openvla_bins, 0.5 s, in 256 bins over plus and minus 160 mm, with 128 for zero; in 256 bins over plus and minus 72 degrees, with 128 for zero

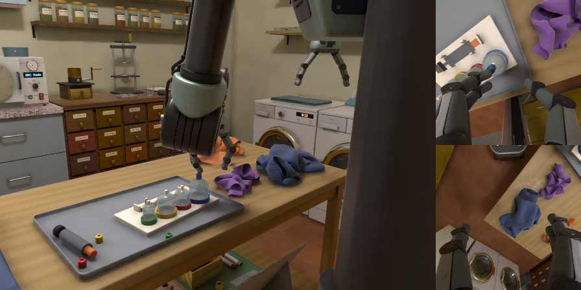R 326 -200 1070, -2 96 26, -100 -4 7, 126, tips 0 -75 146, 12 74 147, -12 74 147. L -17 58 944, -3 96 27, 96 -5 28, 55, tips 0 37 145, 12 -36 147, -12 -36 146. Base. Camera 429, 2 -96 -27

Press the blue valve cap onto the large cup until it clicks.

128 128 128 128 128 128 255 128 128 128 128 128 128 128 128 128 131 133 128 128 128 128 113 128 128 128 128 128 128 128 128 128 128 128 128
